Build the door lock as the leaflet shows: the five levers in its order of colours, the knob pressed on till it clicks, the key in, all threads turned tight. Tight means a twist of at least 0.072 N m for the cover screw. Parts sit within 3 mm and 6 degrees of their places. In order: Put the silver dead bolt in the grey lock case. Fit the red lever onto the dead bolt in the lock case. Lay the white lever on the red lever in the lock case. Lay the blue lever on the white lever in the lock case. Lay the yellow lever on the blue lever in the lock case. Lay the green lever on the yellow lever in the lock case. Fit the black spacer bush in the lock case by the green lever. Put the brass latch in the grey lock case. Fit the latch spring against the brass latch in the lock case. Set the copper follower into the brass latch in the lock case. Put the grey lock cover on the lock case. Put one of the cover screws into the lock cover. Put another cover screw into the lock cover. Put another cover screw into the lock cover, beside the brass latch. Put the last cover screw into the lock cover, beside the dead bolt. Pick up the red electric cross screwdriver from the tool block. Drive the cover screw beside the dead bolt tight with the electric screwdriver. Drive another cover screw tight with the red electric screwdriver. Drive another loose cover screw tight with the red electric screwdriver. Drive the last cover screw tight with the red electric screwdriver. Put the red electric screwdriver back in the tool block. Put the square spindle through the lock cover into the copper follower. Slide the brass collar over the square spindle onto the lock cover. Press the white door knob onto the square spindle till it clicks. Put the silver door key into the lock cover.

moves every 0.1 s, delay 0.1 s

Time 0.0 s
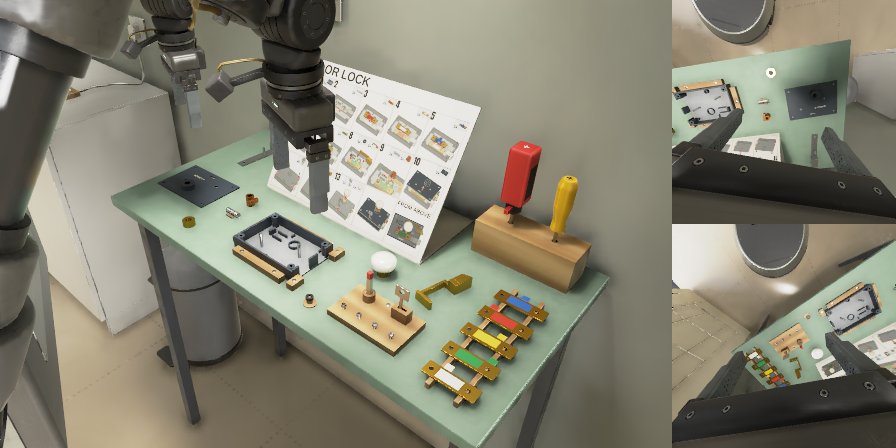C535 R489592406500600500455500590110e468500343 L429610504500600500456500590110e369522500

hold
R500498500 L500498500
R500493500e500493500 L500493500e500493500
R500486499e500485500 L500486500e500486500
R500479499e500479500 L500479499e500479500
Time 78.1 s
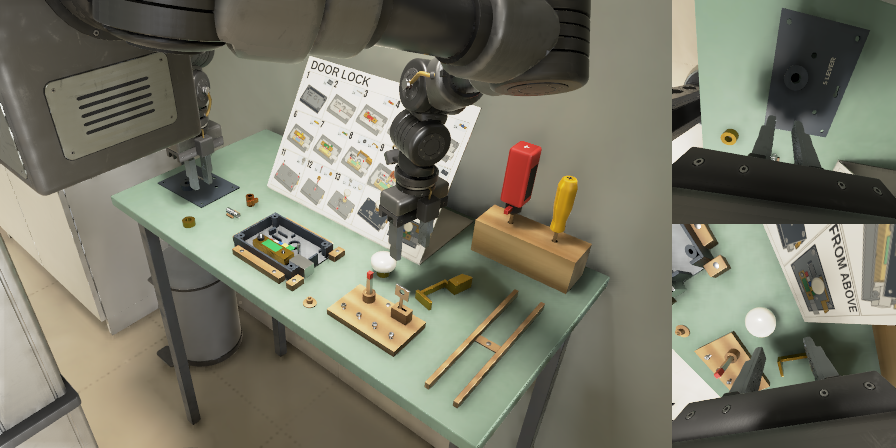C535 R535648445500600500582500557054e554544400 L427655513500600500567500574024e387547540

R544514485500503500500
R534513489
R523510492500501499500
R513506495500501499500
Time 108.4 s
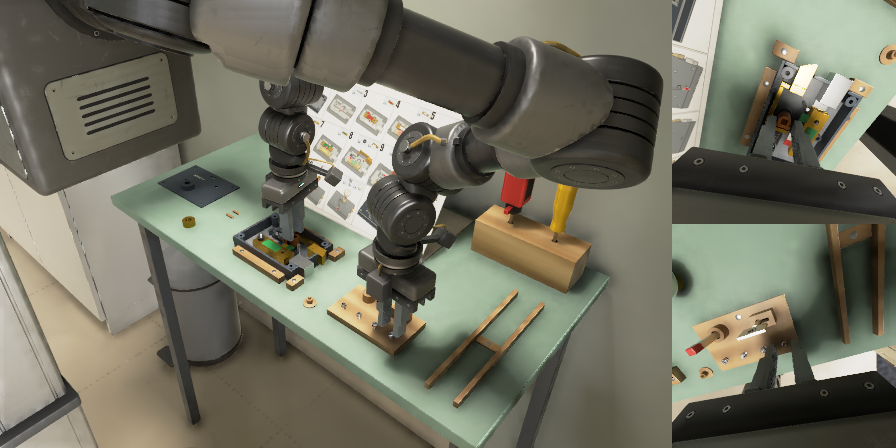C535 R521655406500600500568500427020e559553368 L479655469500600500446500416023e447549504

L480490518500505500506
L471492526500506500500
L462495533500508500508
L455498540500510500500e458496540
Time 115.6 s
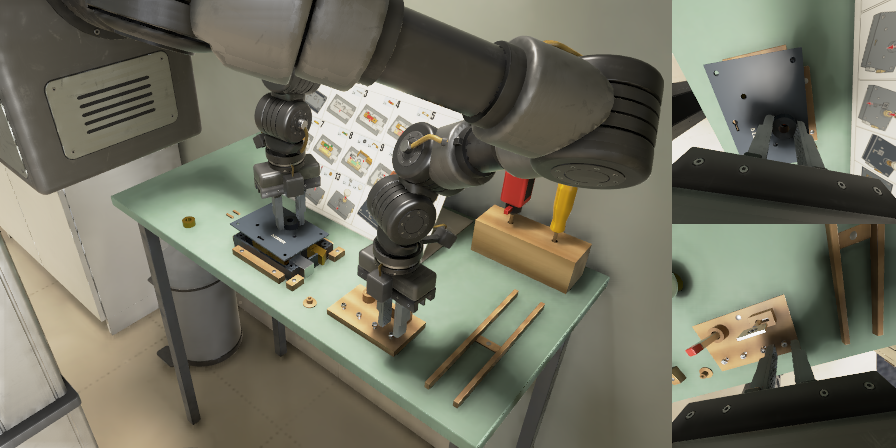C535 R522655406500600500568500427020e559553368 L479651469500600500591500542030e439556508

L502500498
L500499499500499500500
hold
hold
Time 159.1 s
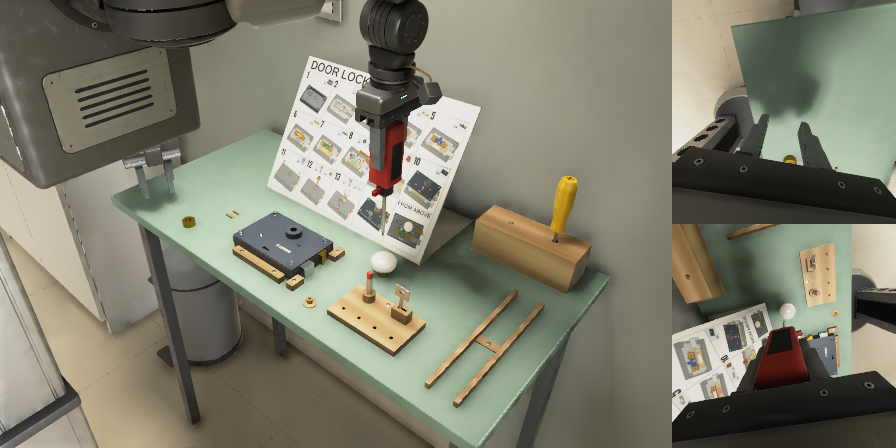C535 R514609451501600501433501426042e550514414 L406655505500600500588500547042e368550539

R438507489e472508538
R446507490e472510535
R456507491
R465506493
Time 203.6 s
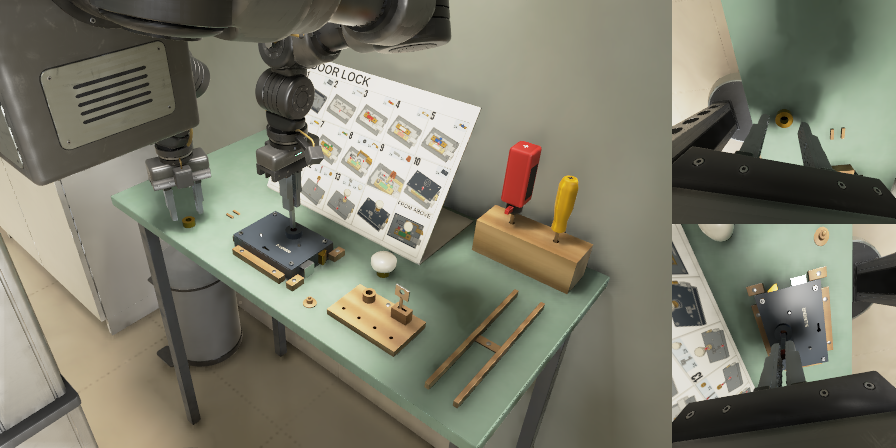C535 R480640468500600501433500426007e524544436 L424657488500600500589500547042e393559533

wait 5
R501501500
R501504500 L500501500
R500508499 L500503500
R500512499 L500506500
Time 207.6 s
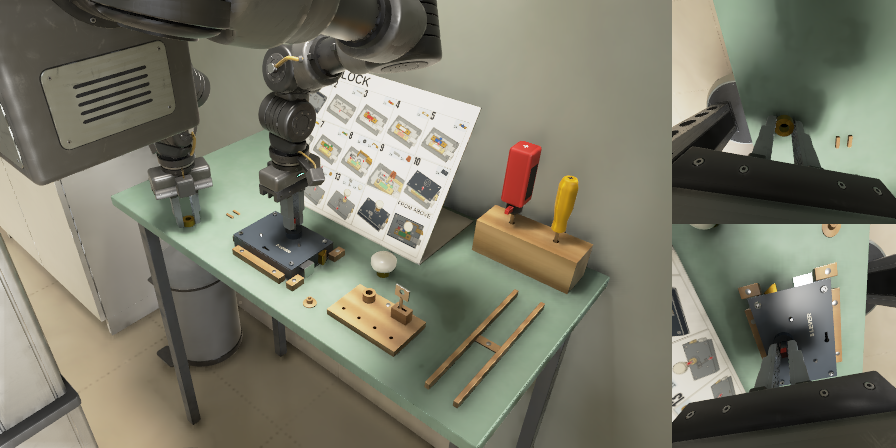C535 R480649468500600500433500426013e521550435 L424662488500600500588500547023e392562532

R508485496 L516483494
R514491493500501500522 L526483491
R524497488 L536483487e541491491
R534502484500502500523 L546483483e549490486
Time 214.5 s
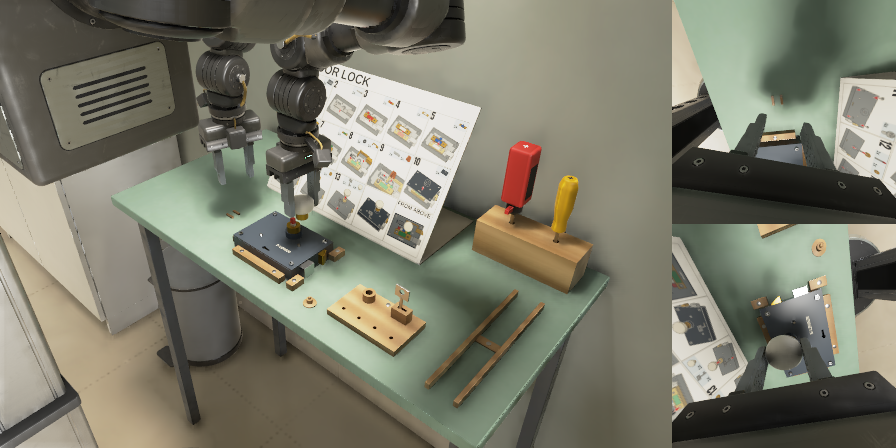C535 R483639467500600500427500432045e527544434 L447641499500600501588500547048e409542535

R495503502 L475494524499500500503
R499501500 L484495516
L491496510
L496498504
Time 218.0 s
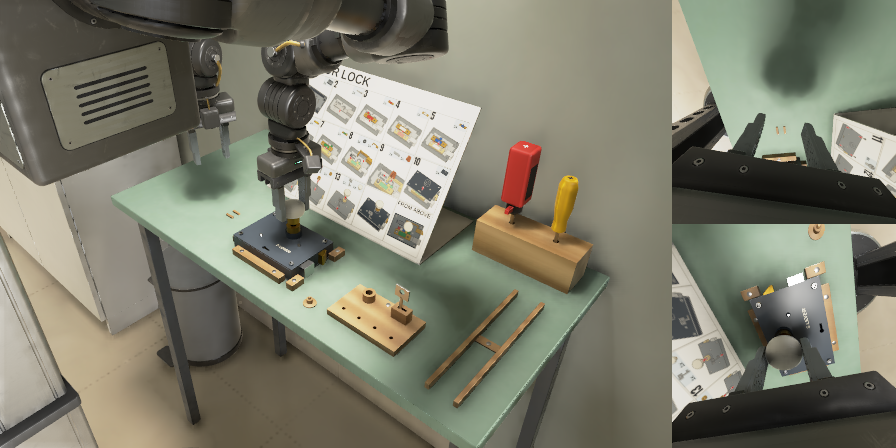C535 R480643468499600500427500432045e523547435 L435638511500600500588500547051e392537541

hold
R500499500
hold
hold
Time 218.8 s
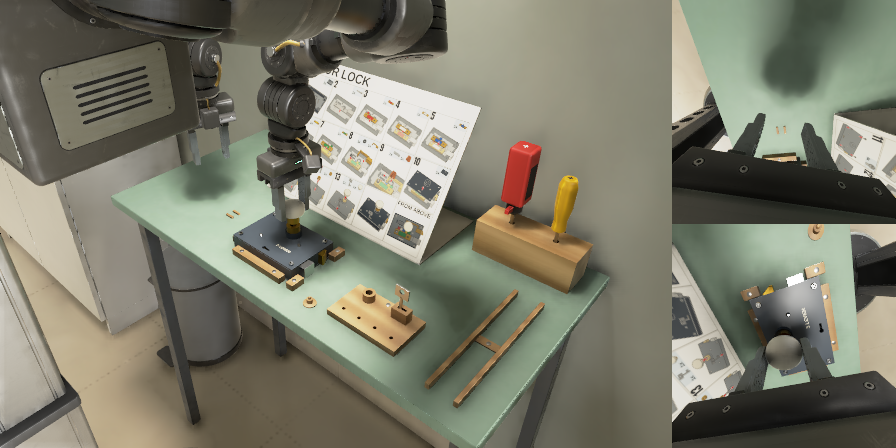C535 R480644468500600500427500432045e523547435 L435638511500600500588500547051e392537541

R500504499
R500502500500500500510
R500500500500500500506
hold
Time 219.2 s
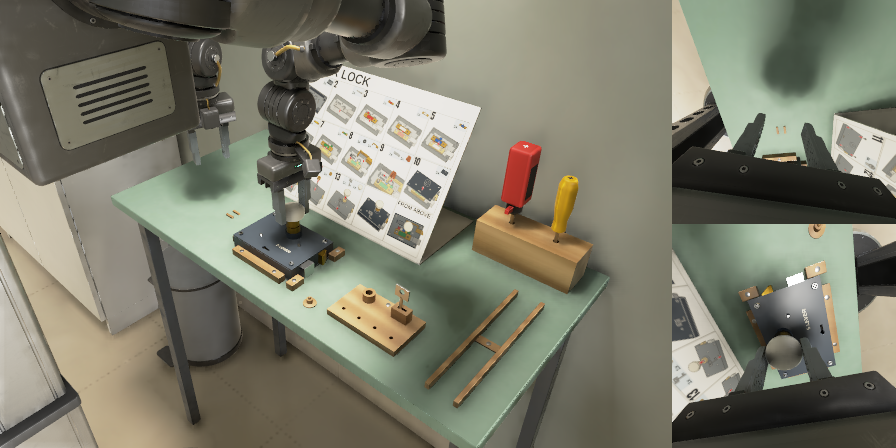C535 R480645468499600500427499432045e523549435 L435638511500600500588500547051e392537541

hold
hold
hold
hold
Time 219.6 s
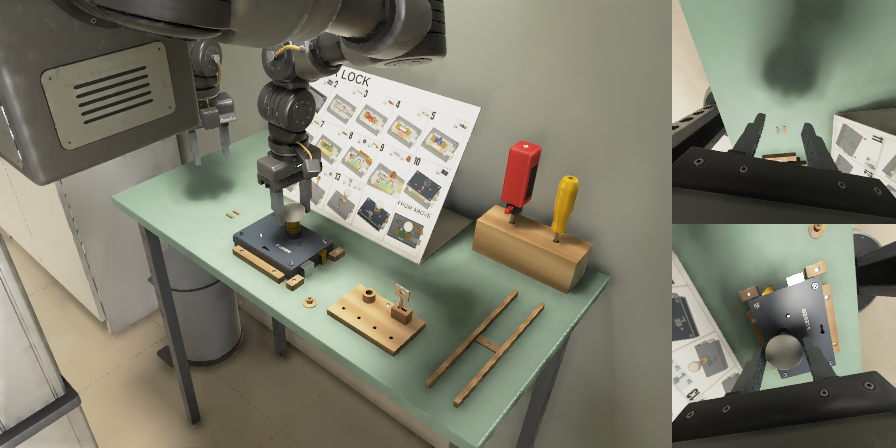C535 R480645468499600500427500432051e523549435 L435638511500600500588500547051e392537541

hold
R500496500e501494502
R501491499
R503485497
R505482493500499500494
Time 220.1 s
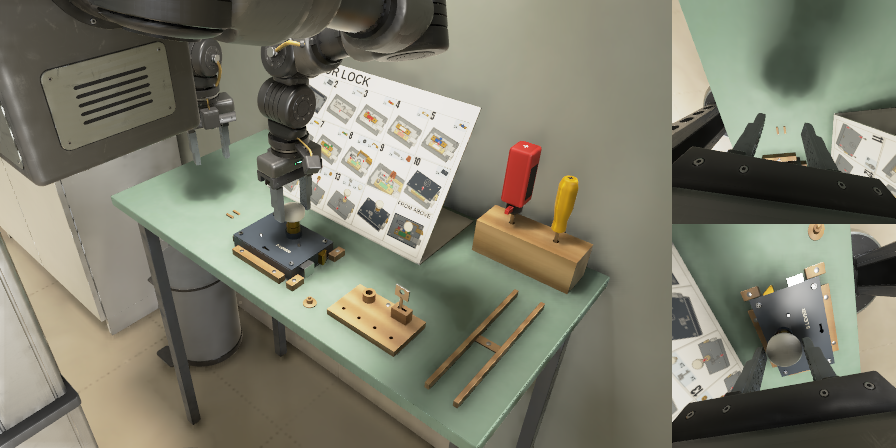C535 R480643468499600500427500432051e523547435 L435638511500600500588500547051e392537541

R512485486
R519492479500499500489
R527498471500499500500
R534501463500498500490
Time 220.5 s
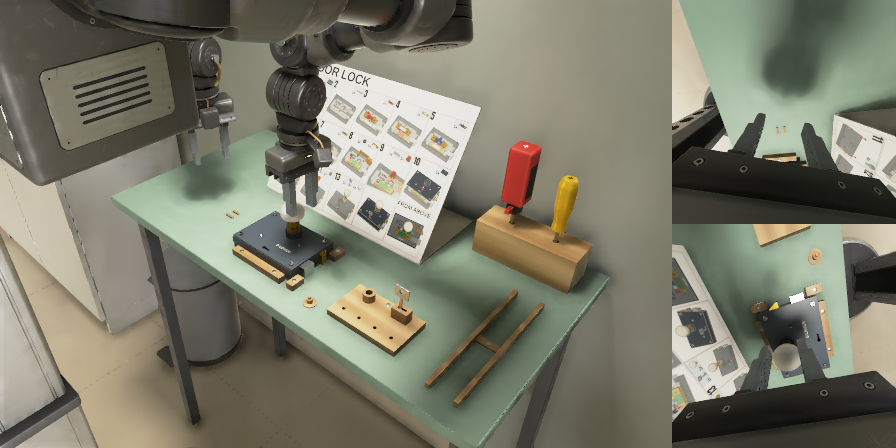C535 R486638462500600500428500431036e530543432 L435638511500600500588500547051e392537541

R540503456500498500500e538496459
R543504451500498500495e539493453
R545504449499498500500e538495446
R545503449499498500500e534496442
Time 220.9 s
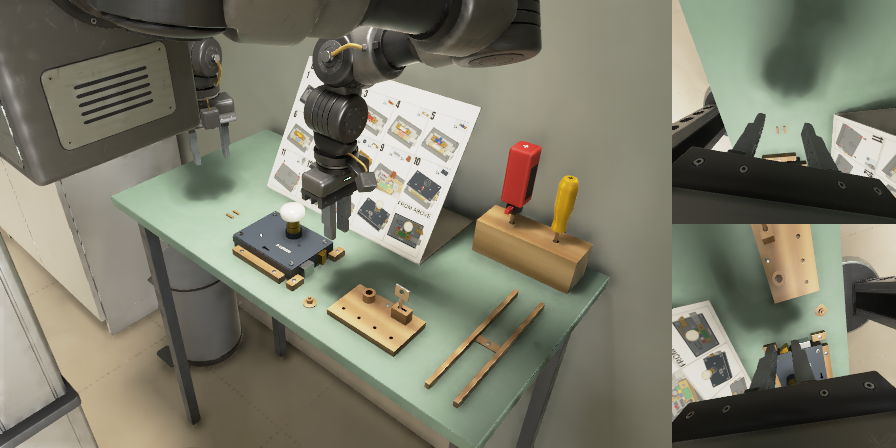C535 R503639443500600501430500429021e545541415 L435638511500600500588500547051e392537541

R541503454500498500500e528495443
R537503458500498500500e522494447
R530503466500498500500e516495455
R524503473e510496465
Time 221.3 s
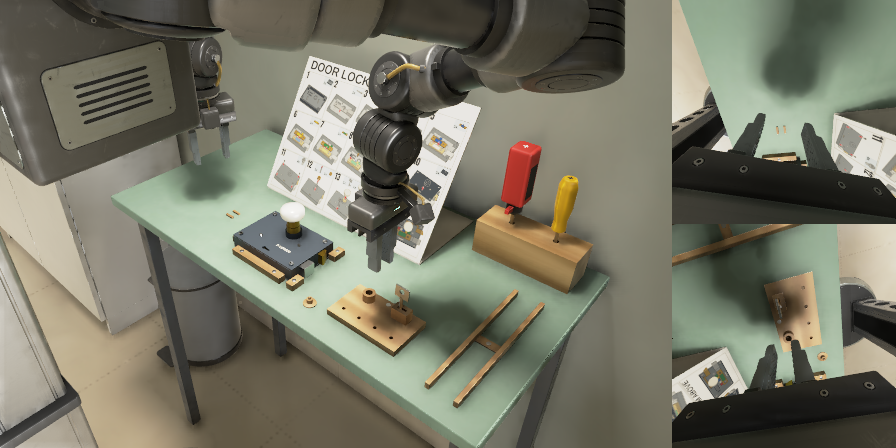C535 R521640423500600500432500426021e559539387 L435638511500600500588500547051e392537541

R516502482500499500500
R510501489
R504501496
hold
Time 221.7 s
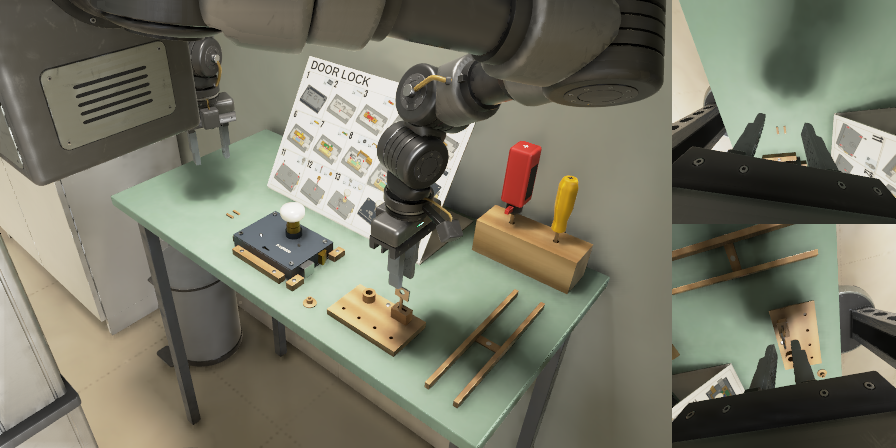C535 R526641418500600500433500426021e561538380 L435638511500600500588500547051e392537541

R500500500
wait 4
R500500500
hold
hold
R500503499502500502500
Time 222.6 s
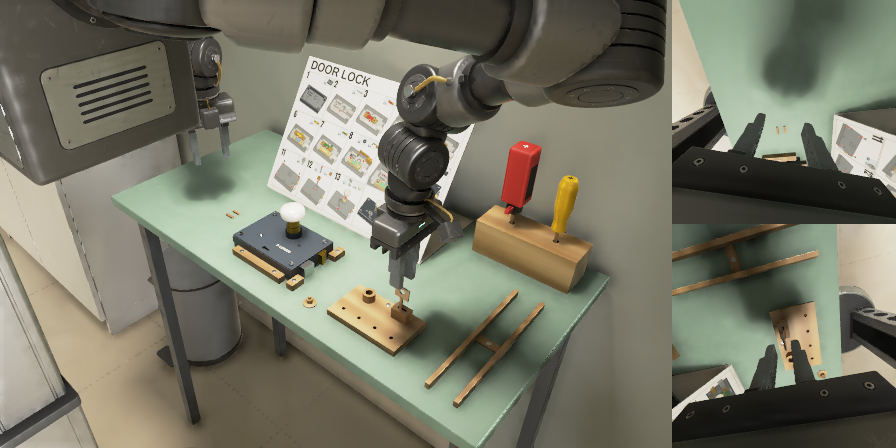C535 R526641418500600500433500426021e561538380 L435638511500600500588500547051e392537541

R501507498503500504500
R502515498
R501520499501500501500
R500516500
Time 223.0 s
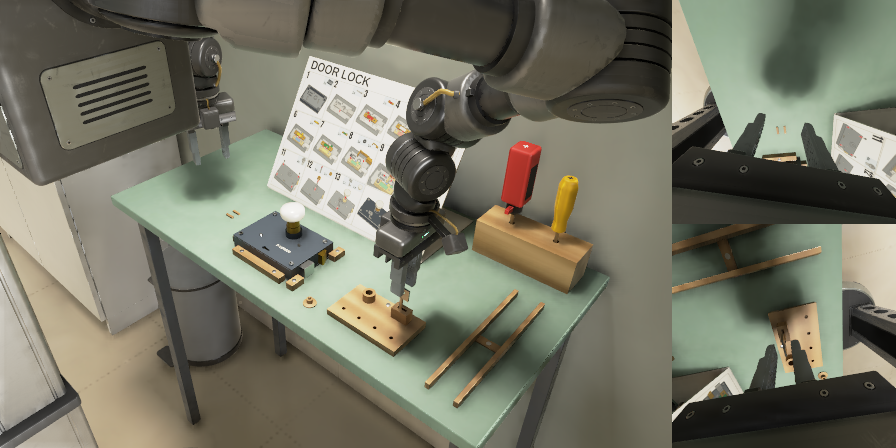C535 R526645417496600503433500426021e561540376 L435638511500600500588500547051e392537541

hold
hold
hold
R500500499500500500479
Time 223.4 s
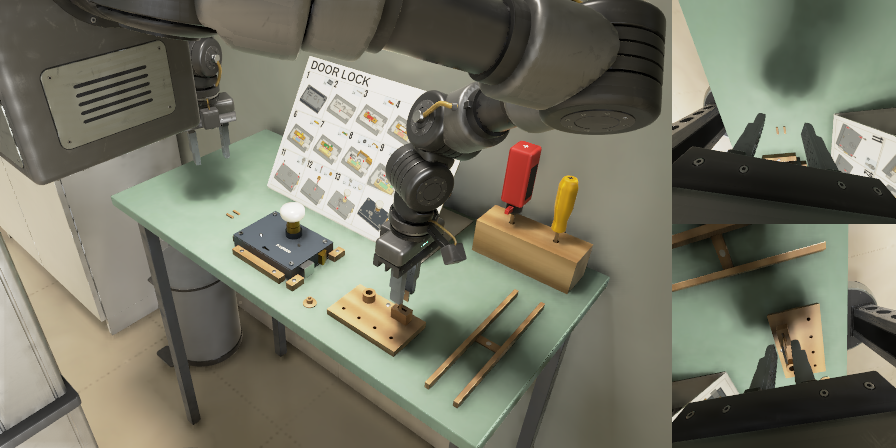C535 R526648417496600503433500426021e560543376 L435638511500600500588500547051e392537541

hold
hold
hold
hold
hold
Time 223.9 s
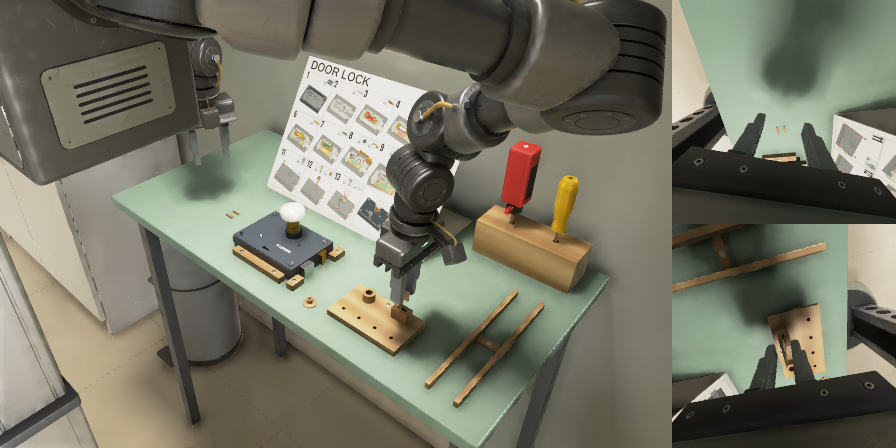C535 R526648417496600503433500426021e560543376 L435638511500600500588500547051e392537541

hold
hold
hold
hold
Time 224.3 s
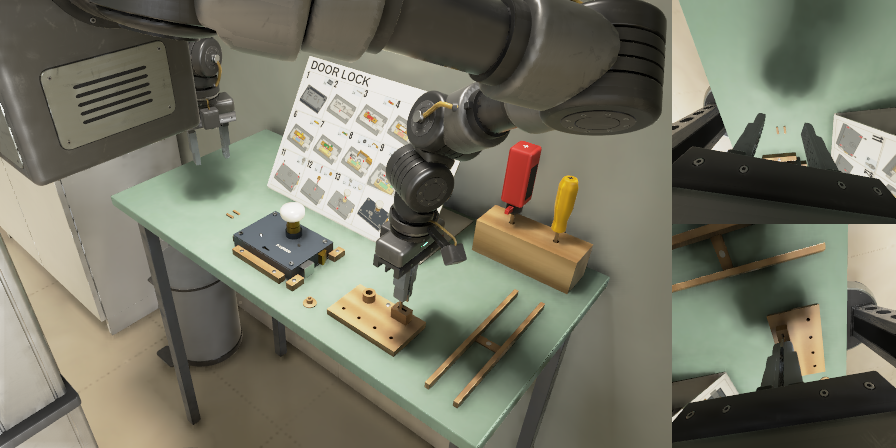C535 R526648417496600503433500426002e560543376 L435638511500600500588500547051e392537541

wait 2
R500495500
R500490500
R500484500
R499481501
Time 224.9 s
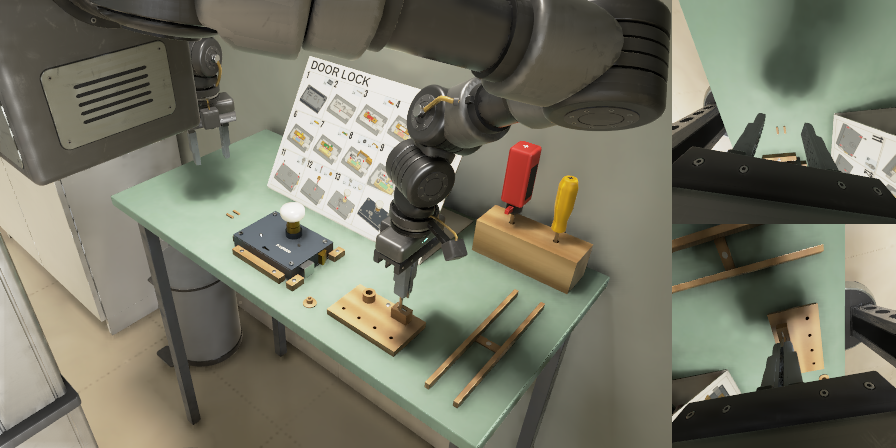C535 R526646417496600503433500426002e561542375 L435638511500600500588500547051e392537541

R495482503
R490487506
R483491512
R476494517e494500531
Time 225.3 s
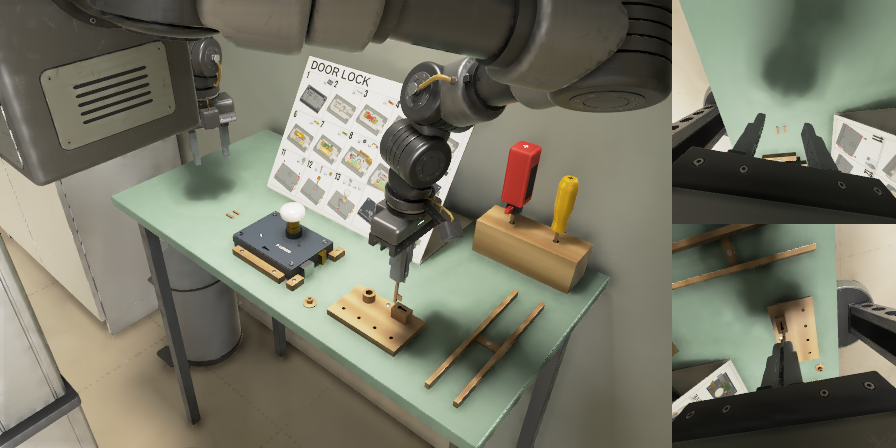C535 R523639419496600503433500426002e562538377 L435638511500600500588500547051e392537541

R467495523499500499500e489502545
R459496529e482505555
R452496534499500499500
R449497536499500499500
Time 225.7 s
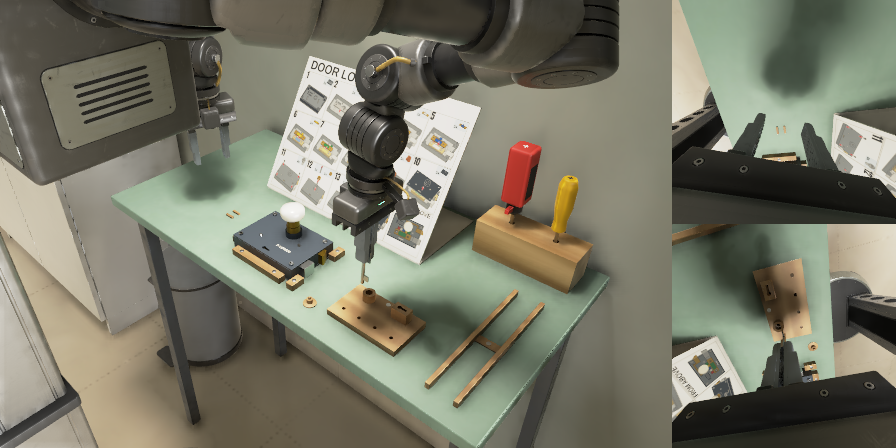C535 R509637429497600502433500426002e557539394 L435638511500600500588500547051e392537541

R447497537499500499500
R447498536499499499500
R449499535e453504555
R451500533499500499500e452496552
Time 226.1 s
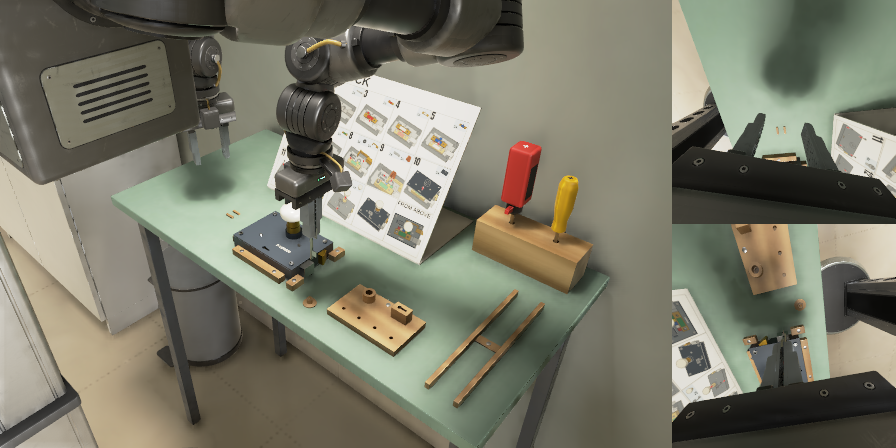C535 R484636446499600501433499426002e537543425 L435638511500600500588500547051e392537541

R458503529e455494543
R465506524500500499500e462499531
R475509517e473505518
R482509513
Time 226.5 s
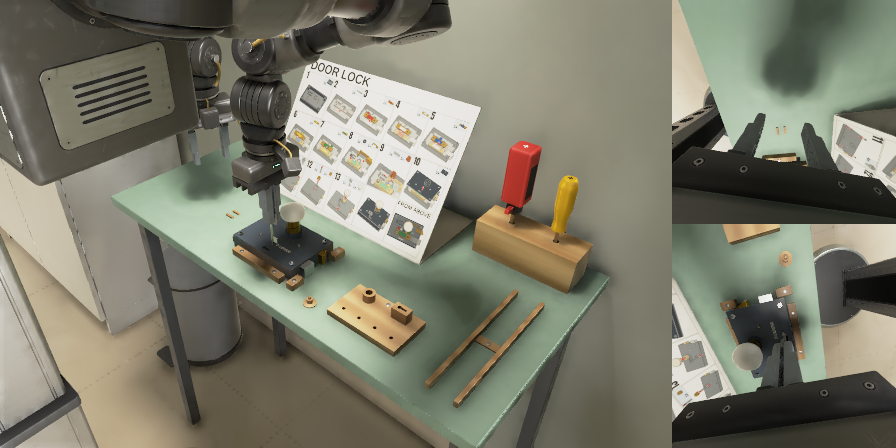C535 R470638456500600500433500426002e523542437 L435638511500600500588500547051e392537541

R491506507
R497504502500500500500
hold
R500500500
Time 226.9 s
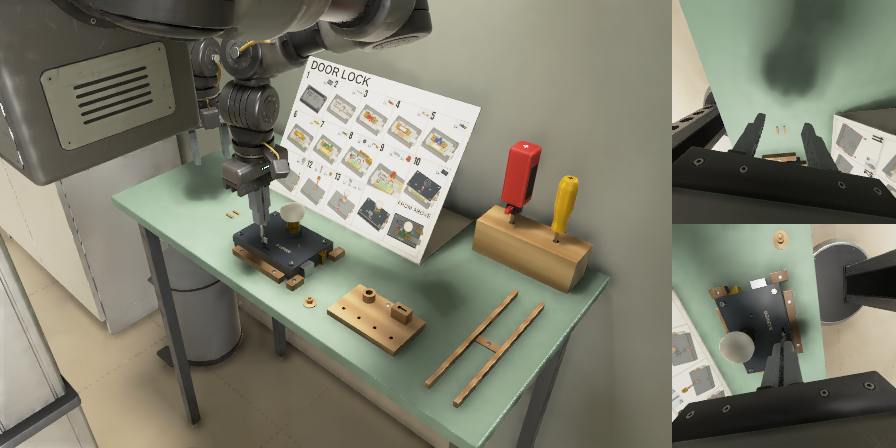C535 R467641458500600500433500426002e518544440 L435638511500600500588500547051e392537541

hold
hold
R500500500
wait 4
R500501500
R500504500
R500509500
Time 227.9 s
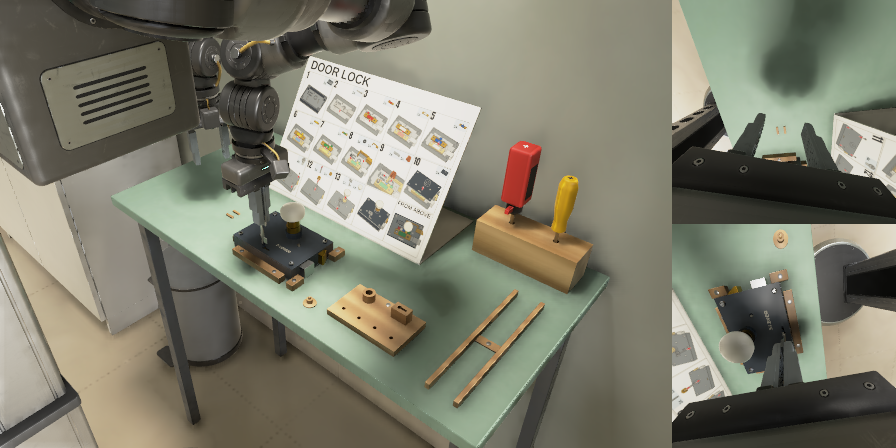C535 R467641458500600500433500426002e517544440 L435638511500600500588500547051e392537541

R500513500
R500515500
R500515500
R500510499
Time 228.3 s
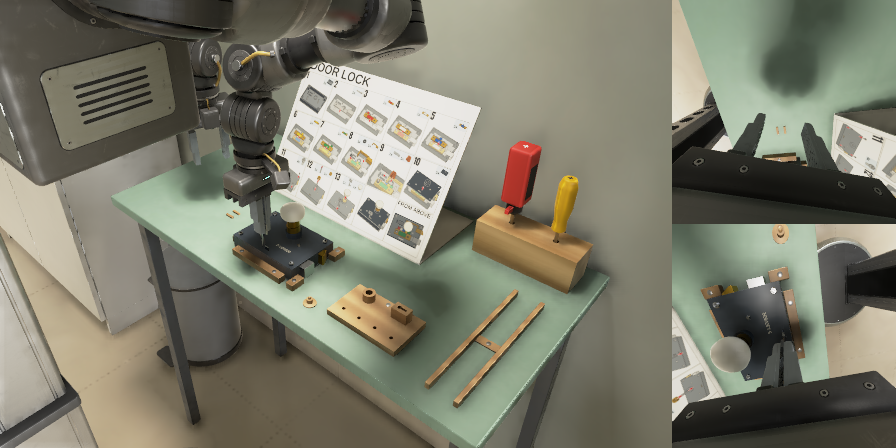C535 R467647459500600500433500426002e516548439 L435638511500600500588500547051e392537541

R500504500
R500501500499500499500
R500500500498500498500
R500500500
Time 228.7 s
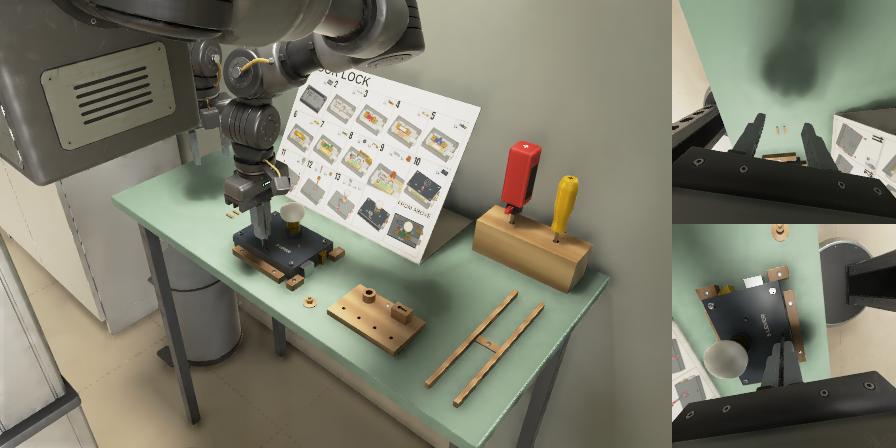C535 R467649458501600499433500426002e516550439 L435638511500600500588500547051e392537541

hold
hold
hold
R500500500500500500511
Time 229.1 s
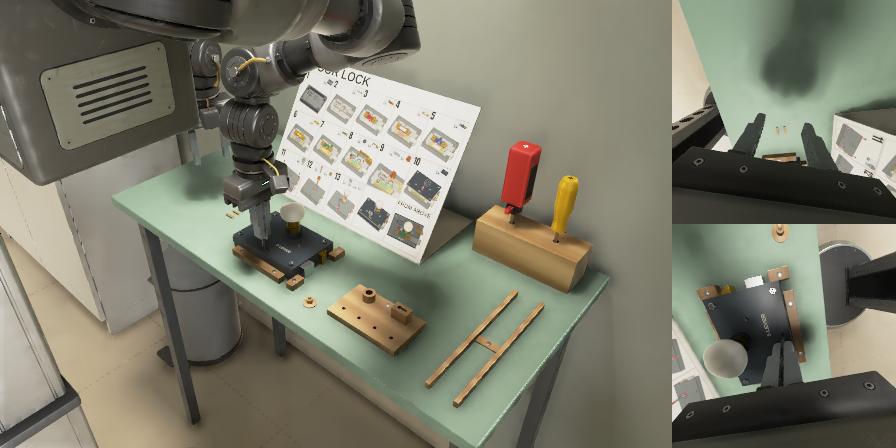C535 R466649458502600498433500426002e514550440 L435638511500600500588500547051e392537541

hold
hold
hold
hold
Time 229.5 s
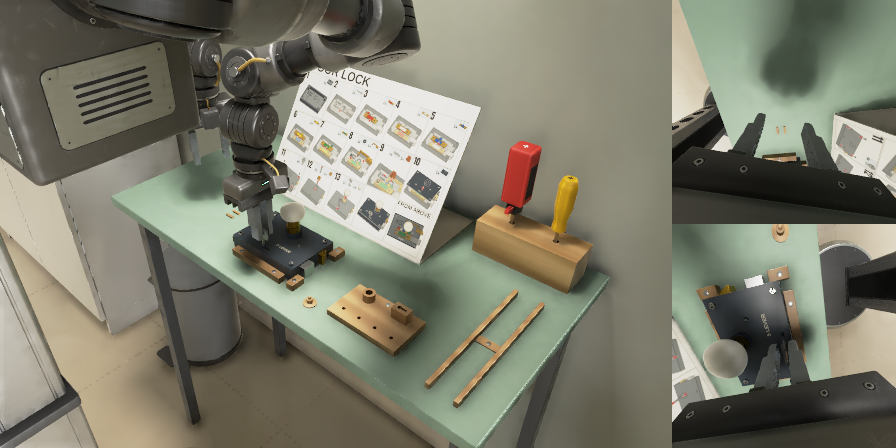C535 R466649459502600498433500426013e514550440 L435638511500600500588500547051e392537541

hold
R500496499
R501491499
R503486498
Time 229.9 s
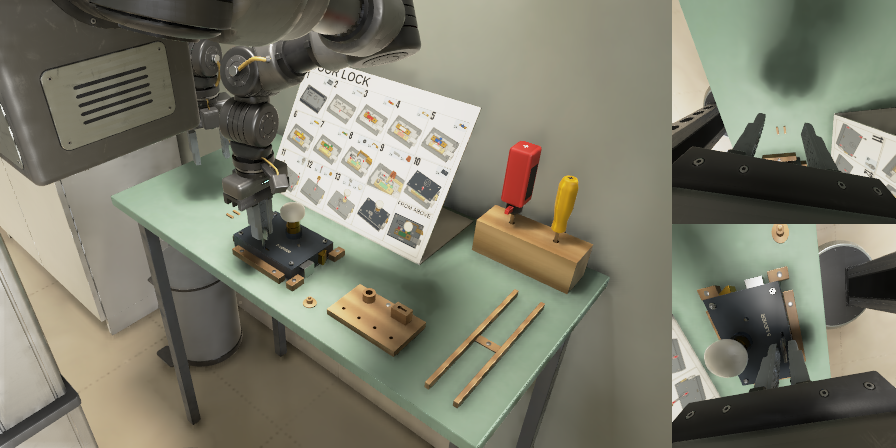C535 R466648458502600498433500426013e514550440 L435638511500600500588500547051e392537541

R507483497500500500507
R515486493
R524490488500500500515
R534494483e532490481
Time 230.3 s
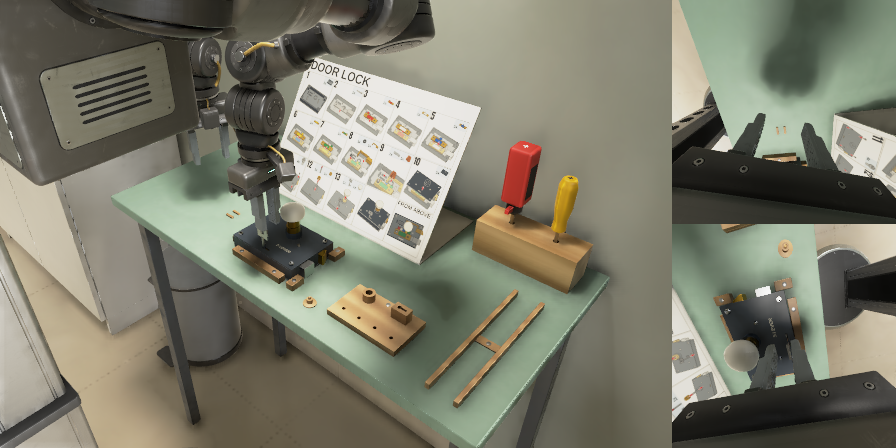C535 R471642456502600498433500426027e519545439 L435638511500600500588500547051e392537541

R542496480501500501511e538489474
R550498476e544489465
R555498472500500501506e545490458
R558497471e545489452
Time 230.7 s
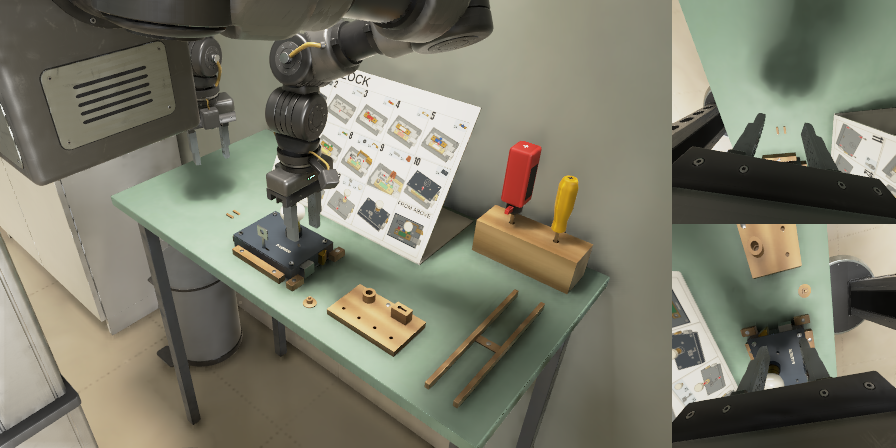C535 R489640448501600499433500426048e534541429 L435638511500600500588500547051e392537541

R556498472e540489451
R552498474501500500500e534488452
R547497477e527489456
R538497481e520490464
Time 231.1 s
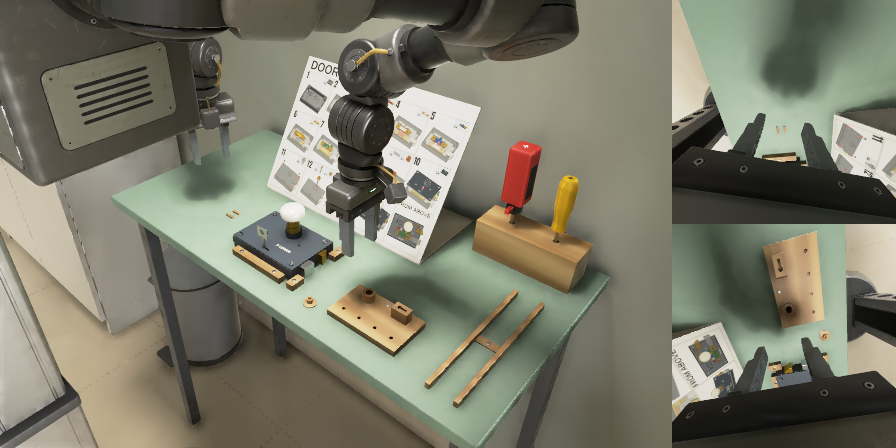C535 R512639436501600500433500426048e551536408 L435638511500600500588500547051e392537541

R530498486500500501503e514493471
R519498491e509494481
R512499494
R505499497
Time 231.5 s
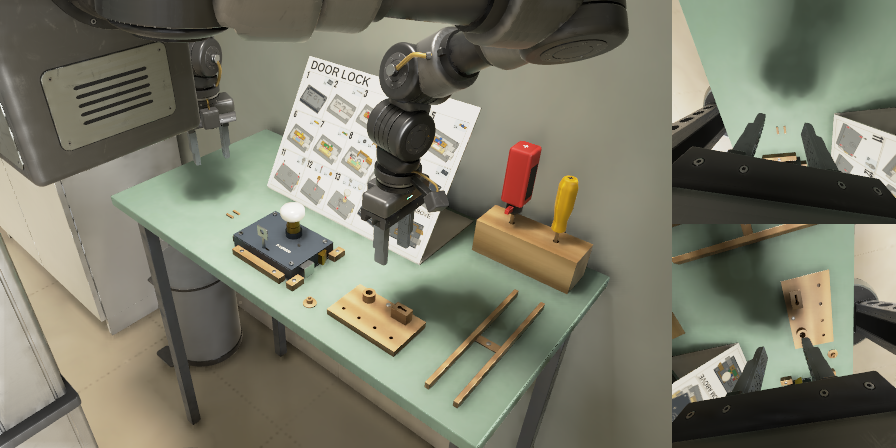C535 R523638431500600500433500426051e558533396 L435638511500600500588500547051e392537541

hold
hold
R500500500
hold
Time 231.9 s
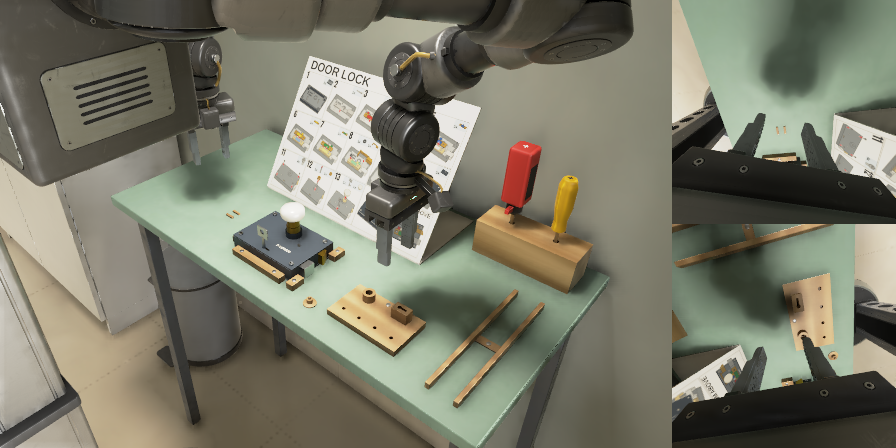C535 R524638431500600500433500426051e558533395 L435638511500600500588500547051e392537541

hold
hold
hold
hold
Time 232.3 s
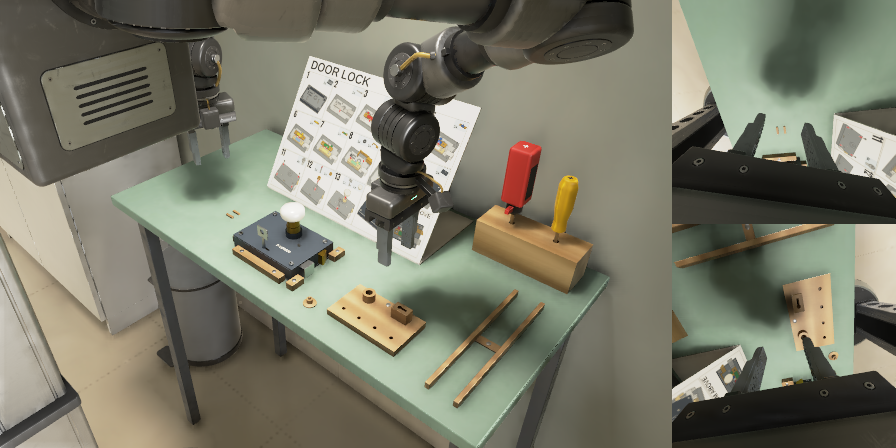C535 R524638431500600500433500426051e558533395 L435638511500600500588500547051e392537541

done
